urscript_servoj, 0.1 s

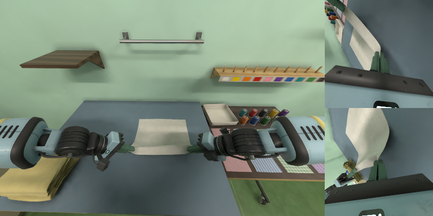R joints 128 55 -131 131 -122 22 114, 408 -123 83, 25 62 -74, -29 -68 -67, 2. L joints 124 59 -125 131 -113 26 104, 408 136 85, 24 -61 -75, -31 69 -66, 2. Torso joints 421. Base. Head 0 43. Camera 189 -1 535, 73 0 -68, 0 -100 0
servoj([2.2410, 0.9532, -2.2780, 2.2936, -2.1258, 0.3835, 1.9895]) # right
rq_move(251) # right
servoj([2.1682, 1.0303, -2.1765, 2.2929, -1.9791, 0.4533, 1.8092]) # left
rq_move(251) # left
set_torso([0.421])
set_base([0.000, 0.000, 0.0000])
set_head([0.0010, 0.7507])

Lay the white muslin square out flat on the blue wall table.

servoj([2.1040, 1.0024, -2.1855, 2.3322, -2.2442, 0.4535, 2.0268]) # right
rq_move(255) # right
servoj([2.0905, 1.0543, -2.1562, 2.3373, -2.1444, 0.4798, 1.9099]) # left
rq_move(252) # left
set_head([0.0020, 0.7512])
